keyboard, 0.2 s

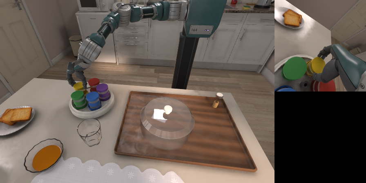R -302 425 579, -3 100 0, -93 -3 37, 53, tips 15 11 124, 24 79 125, 6 80 126, -10 43 56, -22 42 51. Base. Camera 529, -1 63 77, 100 2 0

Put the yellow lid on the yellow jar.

> z5 thumb 0 -4 0 index 0 3 0 middle 0 4 0
